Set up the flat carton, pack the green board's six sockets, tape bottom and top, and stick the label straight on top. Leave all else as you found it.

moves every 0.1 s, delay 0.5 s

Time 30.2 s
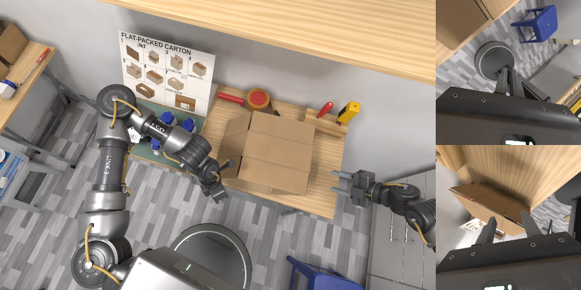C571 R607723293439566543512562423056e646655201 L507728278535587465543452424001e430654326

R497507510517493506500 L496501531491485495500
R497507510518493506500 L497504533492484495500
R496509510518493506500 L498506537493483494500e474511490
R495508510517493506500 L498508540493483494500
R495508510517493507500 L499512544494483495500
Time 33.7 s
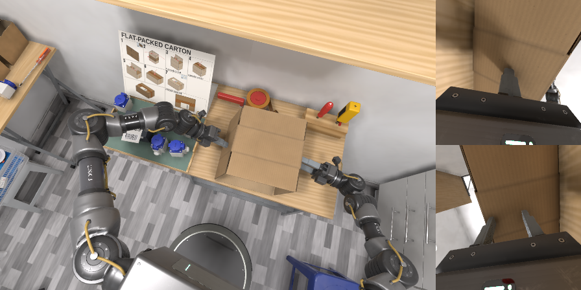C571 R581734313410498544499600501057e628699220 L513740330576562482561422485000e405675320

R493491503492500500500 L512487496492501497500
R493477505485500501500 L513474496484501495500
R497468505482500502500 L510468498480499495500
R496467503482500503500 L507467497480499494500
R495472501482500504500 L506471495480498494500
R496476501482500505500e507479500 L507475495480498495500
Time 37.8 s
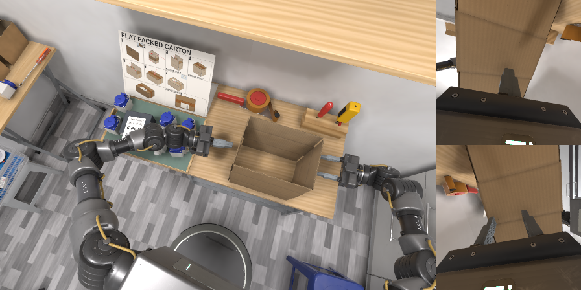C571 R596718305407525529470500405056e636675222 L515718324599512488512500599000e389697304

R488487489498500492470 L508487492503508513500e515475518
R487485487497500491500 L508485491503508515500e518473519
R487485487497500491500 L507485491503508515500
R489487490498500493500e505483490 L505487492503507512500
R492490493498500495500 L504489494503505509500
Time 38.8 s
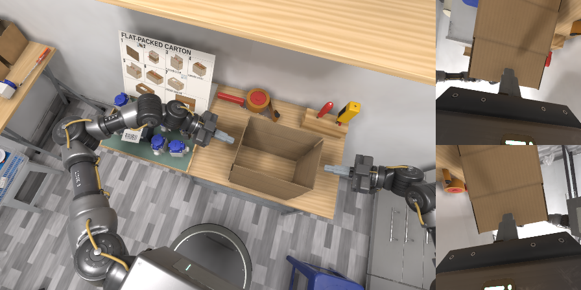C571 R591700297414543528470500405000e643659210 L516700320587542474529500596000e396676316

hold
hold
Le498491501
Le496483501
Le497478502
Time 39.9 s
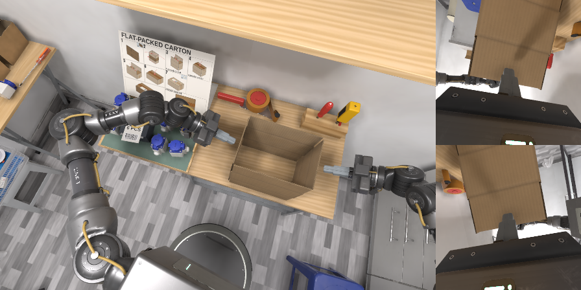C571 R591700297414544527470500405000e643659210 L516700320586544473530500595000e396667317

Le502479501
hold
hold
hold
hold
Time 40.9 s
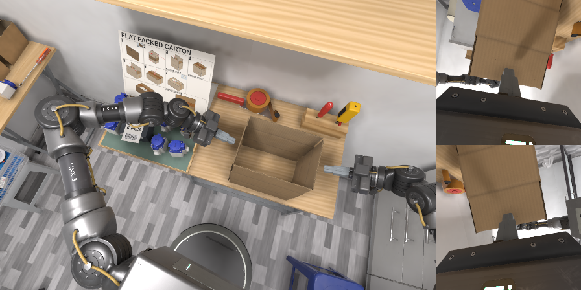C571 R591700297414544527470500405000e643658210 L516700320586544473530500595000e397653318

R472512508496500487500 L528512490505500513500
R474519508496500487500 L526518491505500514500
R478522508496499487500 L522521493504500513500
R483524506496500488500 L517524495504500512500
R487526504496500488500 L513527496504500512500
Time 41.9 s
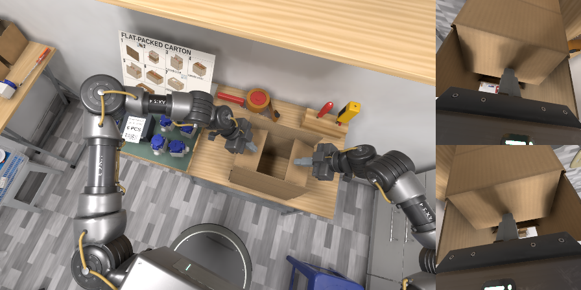C571 R569713305443581518470500405000e630648232 L537713315556581482530500595000e436637324

R514520495494500483500 L486520505506500518500e534488490
R516515495494500483500 L485516505506500518500
R516512495495500482500 L484512505506499517500
R516510495495500482500 L484510506506499517500
R514508495495500484500 L485508506505500516500
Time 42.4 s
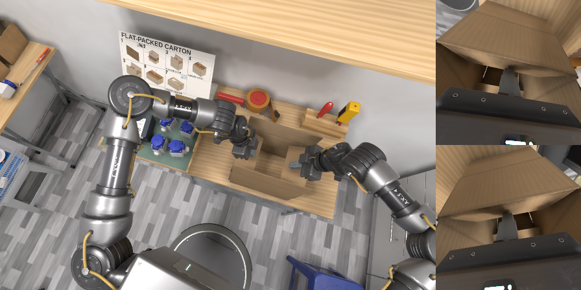C571 R572725304467594510470500405000e621645241 L534725316533594489531500595000e452635322

R509505497496500489500 L490505503503500511500
R503501500499500497500 L498501500501500503500
R492495503502500506500 L508495497498500494500
R482489505505500514500 L517489494496500486500
R477482507506500518500 L522483493494500482500
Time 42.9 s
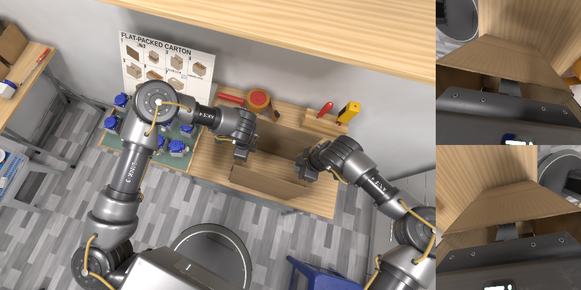C571 R579730302493600502470500405000e611640249 L527730318507600498530500595000e468630317

R477476507506500519500 L522476492494500481500
R481465506506500519500 L519465494494500481500e466494507
R487458504506500518500 L513458496494500482500
R493468502504500512500 L507468497496500488500
R496487500
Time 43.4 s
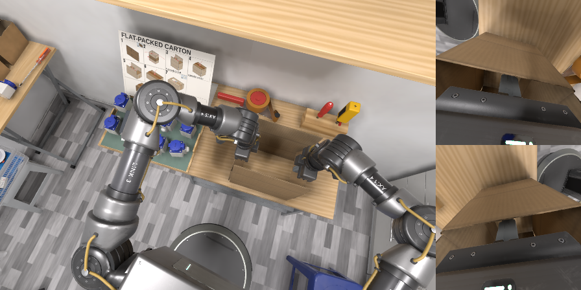C571 R574727303481598506470500405000e615641246 L532727317519598494530500595000e463631319

hold
R500501501500499501500
Re500497499 L501500501
hold
hold
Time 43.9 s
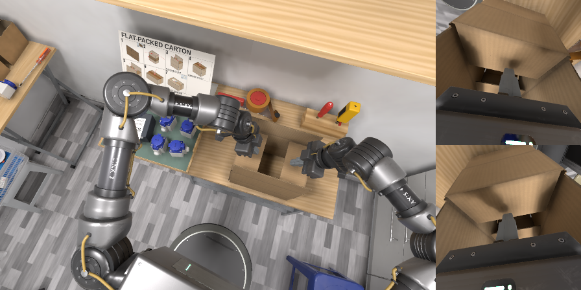C571 R568712305459590513470500405000e622641239 L538712314541590487530500595000e450629321

hold
hold
hold
L501501500
hold
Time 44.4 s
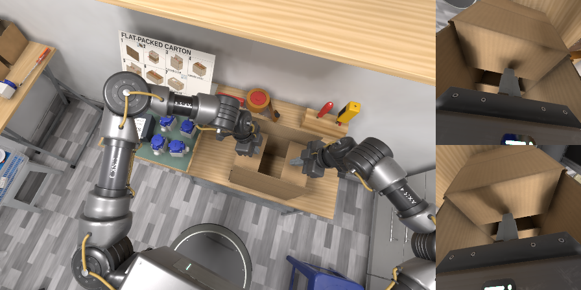C571 R569713305458590513470500404000e622640239 L538713315541590487530500595000e450629321

hold
hold
R490479508501501502500 L508479491499501497500
R480459516502502505500 L517458483498502494500
R475448519502502506500 L521448478498502494500e502476491
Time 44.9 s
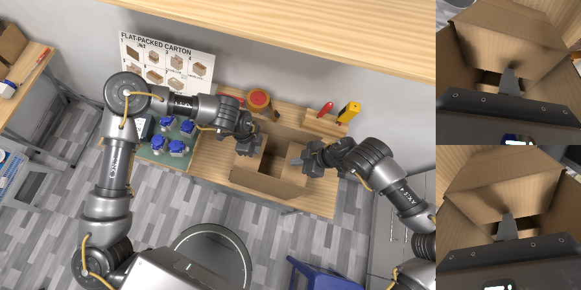C571 R569713305458590513470500404000e622640239 L538713315541590487530500595000e450629321

R477450520502501506500 L520450476498501494500e504476489
R482458527502500505500 L518458472498500495500
R488469534502500504500 L513469467498500496500
R495482544501500503500 L506482458
R500495551 L499495451
R503511547 L495510453e510497497
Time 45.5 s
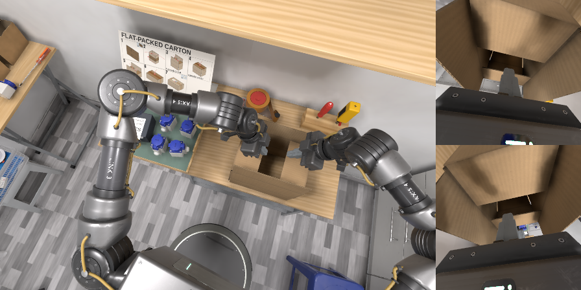C571 R561696311453587516468500405000e616632242 L545697308547587484532500595000e450621317

R503522535 L496521466e511504500
R501528512 L500526488
R498527492 L505526509
R498518480 L507517520
R497509477 L506509522
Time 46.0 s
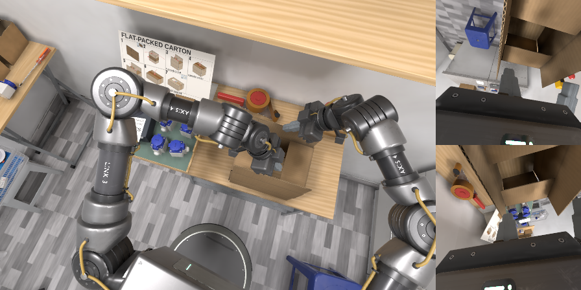C571 R557686332448584517469499405000e594629256 L549686288551584483532500595000e454615314

R496508474 L503508524
R495512473e528508484 L502513527
R497519474e525509485 L502519528
R499524476e522513487 L502523527
R502528480 L500526522
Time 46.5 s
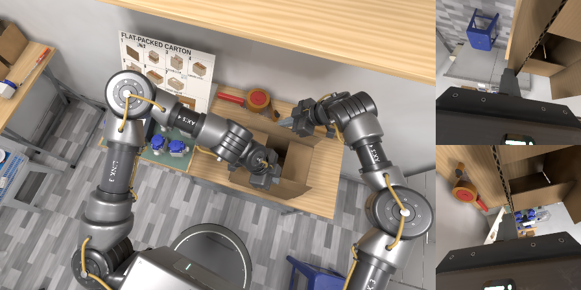C571 R556697333448584517468500405000e600636255 L550697287551584482532500595000e456622317

R504529484 L498527518
R505528489 L496526513e500513504
R505526492 L495524509
R504518496 L496516506
R503507499 L497505503
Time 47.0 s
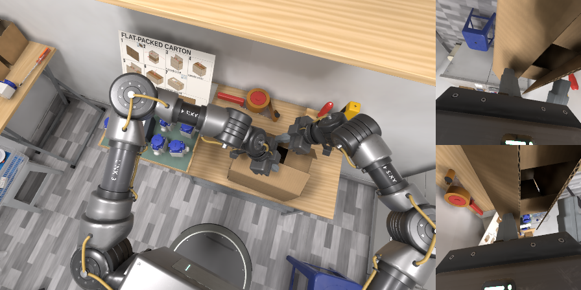C571 R554705320448583518468501405000e613642248 L552705299552584482532500595000e456630320

R500490503 L500489498
R498475508 L502475491
R499467518 L502466481500500500500
R503465522 L497464477e497473491
R514461511 L485460489e483471492
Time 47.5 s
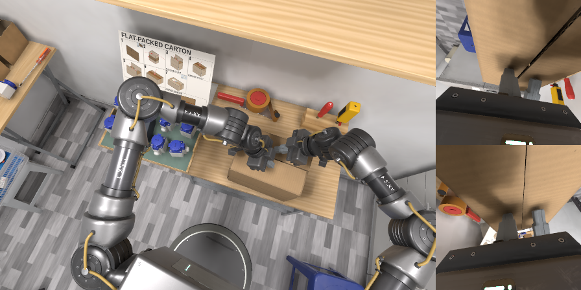C571 R555713317448583518468500405000e616647247 L551713303552584482532500595000e456635322

R523461496 L476460504e470474495
R519473492 L481472507
R507489495 L492489502
hold
L501501502
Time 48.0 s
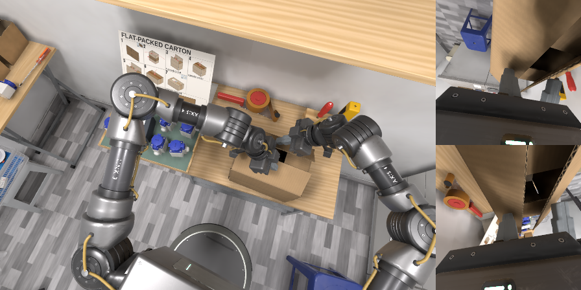C571 R557697324448584517469500405000e609636250 L549698296552584483532500595000e453623318

hold
hold
hold
R500500499 L499499498
R500500499
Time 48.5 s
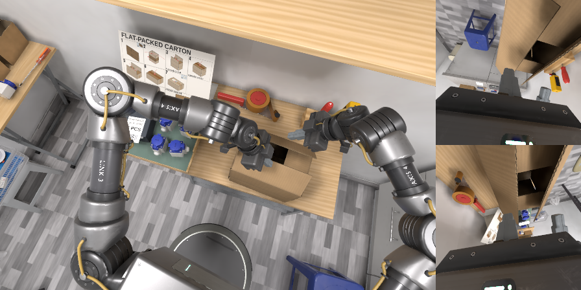C571 R562690322448584517468500405000e611632247 L544690298552584483532500595000e447619317

hold
hold
hold
B501500503
R500500500 B503500512
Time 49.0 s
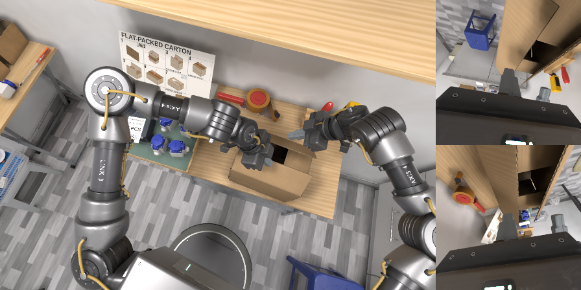C571 R562690321448584517468500405000e611632247 L544690297552584483532500595000e446619317

B507500525
R498501502 L498500502 B510500539
B513501551
B516501560
R498500501 L498500501 B518501566
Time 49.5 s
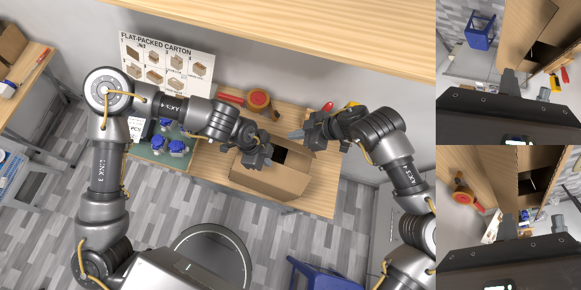C571 R559690323448584516471500404000e610632249 L542690299552584484529500596000e445619317

R499500500 B519501572
B519501572
B519501573
B519501571
B517501565
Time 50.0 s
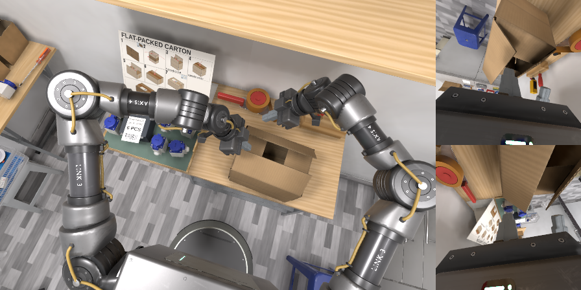C571 R530690344446584504492500400000e598632279 L518690317554584496508500600000e422619313

B515501557
B512501547
B509501534
R503499499 B506500521
L503499499
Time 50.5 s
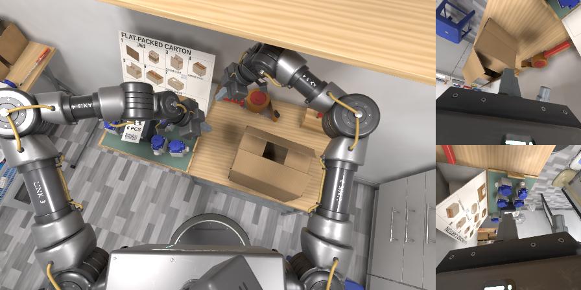C571 R491691359447584490519500402000e573632315 L486690330554584510482500598000e394619301

R504499500
R503499499
hold
hold
hold
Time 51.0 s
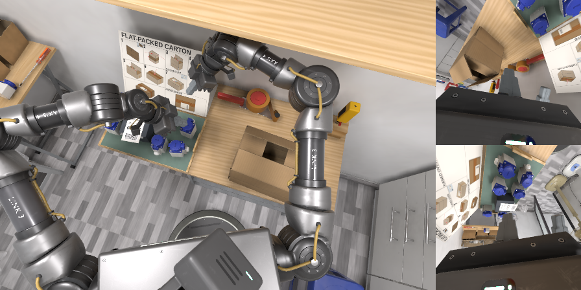C571 R476690362448584485527500404000e559632328 L475690332553584515473500596000e384619293

hold
hold
hold
R508509506500504500511
R517519513500509500522
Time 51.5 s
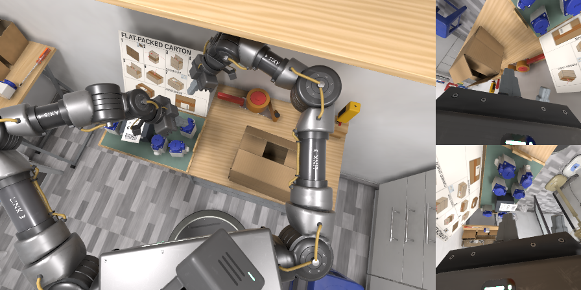C571 R477690362448584485527500404000e560632328 L475690332552584515473500596000e384619294

R527529520500513501500
R533534525500516502534
R536537526500517501500
R536537526501517501519
R535537526501518501500
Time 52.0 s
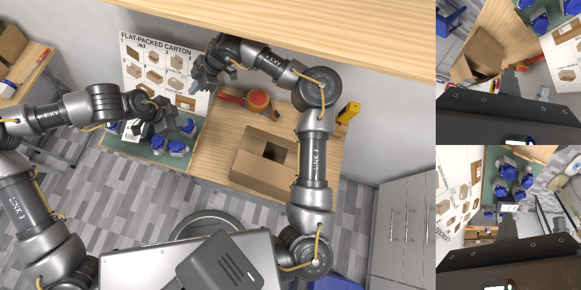C571 R482695365447584489519500402004e563635328 L475690332552584515473500596000e384619294

R535537526500518501511
R536537526500517501500
R536537526501516501500
R536537525501511501500e512519495
R535537524e503516498
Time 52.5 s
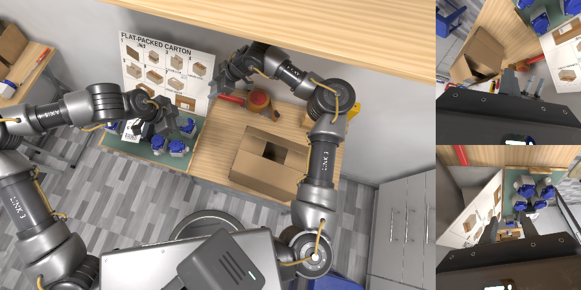C571 R498713378444583505492500400045e579649328 L476690332552584515473500596000e384619294

R529531520e497514502
R521524514
R512511508
hold
hold
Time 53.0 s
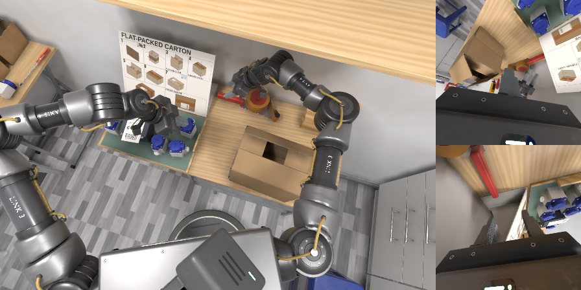C571 R516732391445582517471500404056e586660326 L476690332552584515473500596000e384619294

hold
hold
hold
R500500501
R499500501
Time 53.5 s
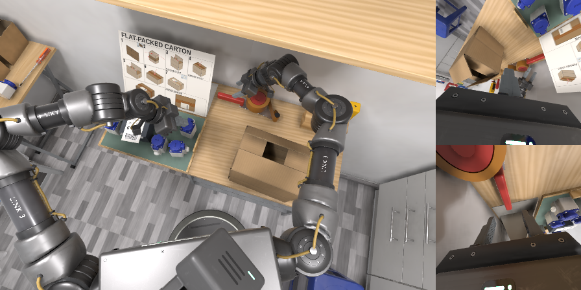C571 R522738395445582517471500404056e584664326 L476690332552584515473500596000e384619294

R499500501
hold
hold
hold
R500519500
R500538501
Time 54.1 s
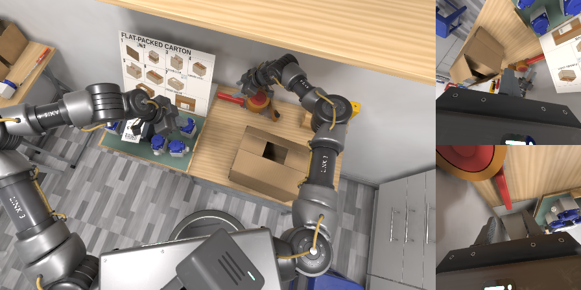C571 R522738395445582517471500404056e584664327 L476690332552584515473500596000e384619294

R500549501499501500500
R500545502
R500534500
R500520500
R501512500
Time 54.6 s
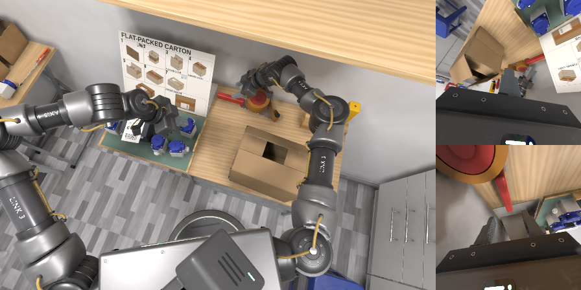C571 R522748396445582517471500404056e582669327 L476690332552584515473500596000e384619294

R500511499
R500507500
hold
R500500500
R500500500500500500460
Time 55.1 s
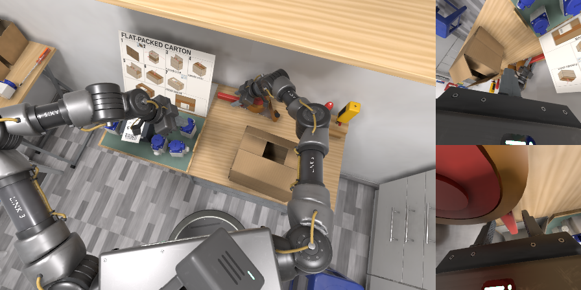C571 R522762396445582517470500405056e576679327 L476690332552584515473500596000e384619294

R500500500500500500460
R500500500500500500460
R500500500500500500463
hold
hold
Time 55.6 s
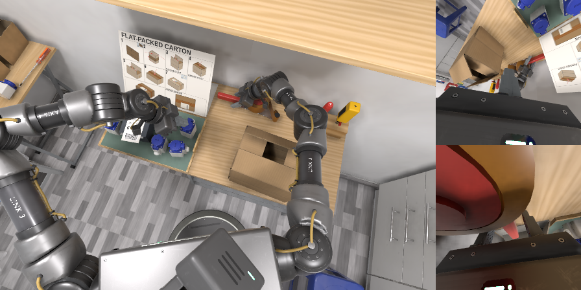C571 R522763396445582517470500405043e575680327 L476690332552584515473500596000e384619294

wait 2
R500490500
R500479499
R500463500501500499500
R501453499
R500447499
R500449499e510466500 L498500498
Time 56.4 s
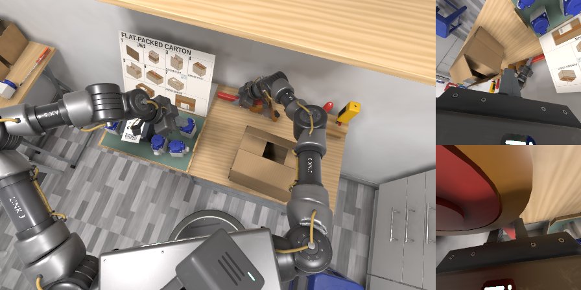C571 R522763396445582517470500405022e576680327 L476690332552584515473500596000e384619294

R499447500e507463501 L489503495
R500442500 L478506490
R500440497 L466508484
R500441494 L458510480
R501448486 L455511478e460509475
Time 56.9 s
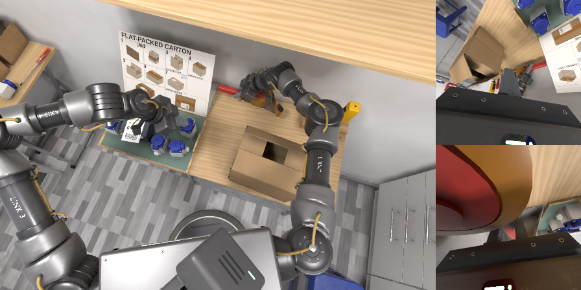C571 R522741396445582518470500405022e583666327 L476690332552584515473500596000e384619293

R502456477 L456512478e462509473
R505466467 L458511479e463510471
R507471460 L458511479e464512469
R508476454 L457511479e465513466
R507477452 L456512479e466515464
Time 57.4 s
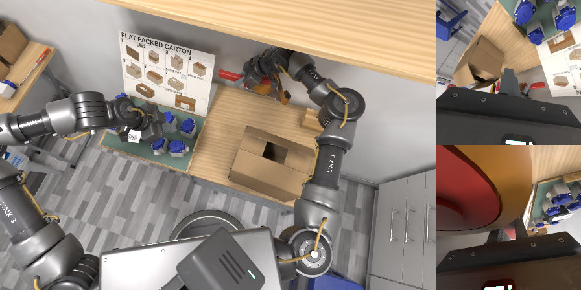C571 R522712394445582518469500405022e589650325 L459695324552584515473500596000e368623285

R506478451 L456512479e469517463
R506478451 L457511480e472515462
R507478451 L464509483
R507479454 L473507487
R505487470 L486504492
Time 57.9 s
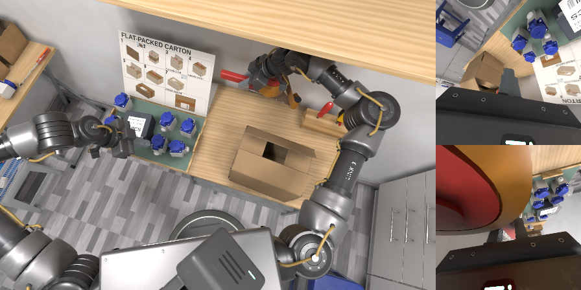C571 R525699376445582518469500405022e605644315 L439700314553584515473500596000e349630267

R502495489
hold
L500501502
hold
R500498498500500498500
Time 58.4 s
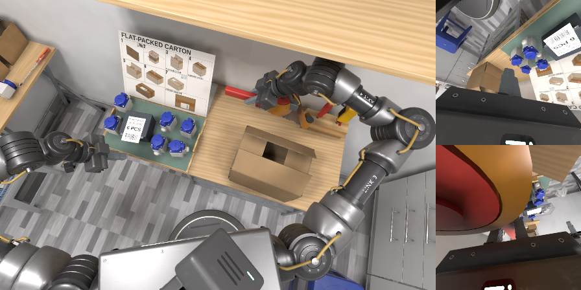C571 R529688352445581519469501405022e617641305 L421705306553584515473500596000e339636252

hold
hold
L499500500
hold
hold
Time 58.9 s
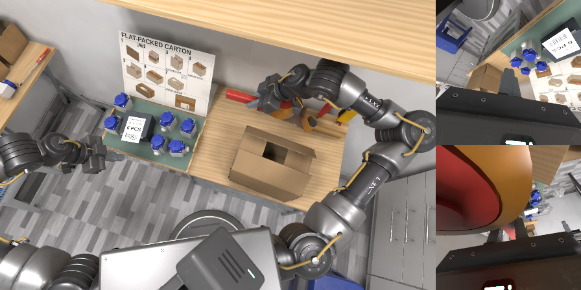C571 R529688352445582517470500405022e617641305 L420705306552584515473500596000e339636252

hold
B501500497
B503500489
B506500477
R502500500 L501500501 B509500464
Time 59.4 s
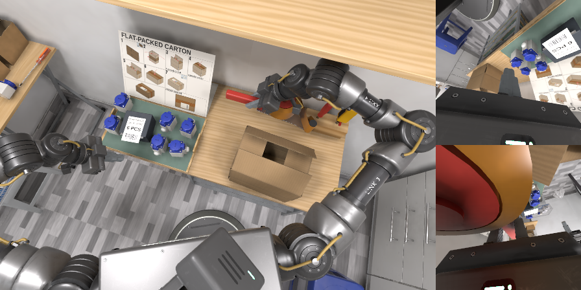C571 R529688352445582517470500405022e617641305 L420705306552584515473500596000e339636252

R503500500 L502500501 B512499453
B514499445
B516499438
R501498499 L500499500 B518499431
B519499427
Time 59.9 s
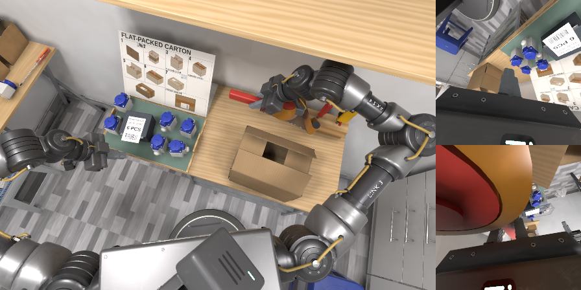C571 R535688351446582520465500406022e623641299 L424705310553584512478500597000e342636265

R501499499 L501500500 B519499425
B519499424
B519499428
B518499432
B516499438
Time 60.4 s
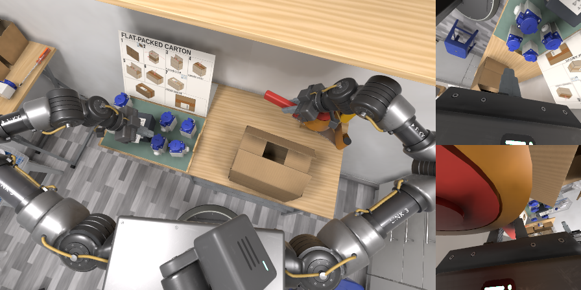C571 R567688346452582532444500417022e640641273 L450705332554584499501500600000e360636309

B513499446
B511499455
R499498499499500498500 L498499499 B509499467
B506500478
R498498501 B501500491
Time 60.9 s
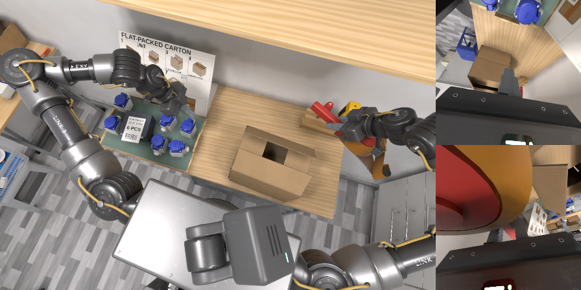C571 R604688328464582545422500437022e652641240 L488705350552584483531500595000e391636351

R497498501 L497500500 B493500501
B480499510
B465499515
B453499518
B445499521
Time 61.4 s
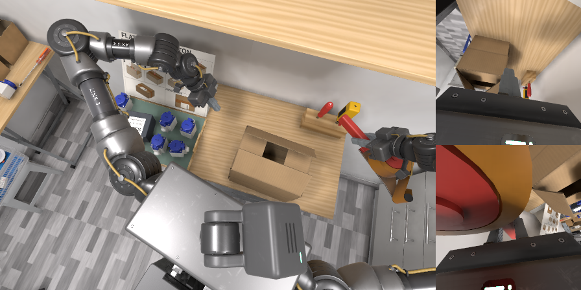C571 R616688319469582548416500446022e653640227 L504705354549584478541500591000e407636365

B444499524
B446499524
B454499522
L500501502 B465499516
L501501502 B478500509
